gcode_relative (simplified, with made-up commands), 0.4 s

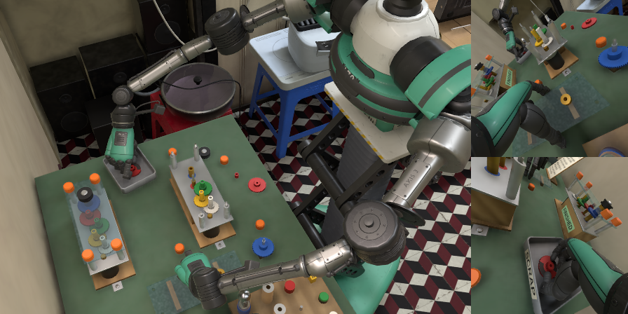R 597 -262 4, 0 1 -100, 49 87 1, 15, tips 17 26 107, 17 68 107, 6 44 67, -10 41 59, -22 41 53. L 539 149 20, -1 0 -100, -1 100 0, 96, tips 15 12 123, 24 -105 124, 6 -106 125, -10 -40 66, -21 -39 60. Base. Camera 664 627 1085, -26 -58 -77, -91 41 0

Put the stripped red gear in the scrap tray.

T1 G91 G1 X0.1 Y0.4 Z21.3 A0.0 B0.0 C-1.5 S17.2
T1 M100 (thumb) -0.2 1.5 -1.0
T1 M100 (index) -0.2 -0.4 0.0
T1 M100 (middle) 0.0 -0.9 5.5
T1 M100 (ring) 0.1 -0.8 4.0
T1 M100 (little) -0.4 -0.8 3.5
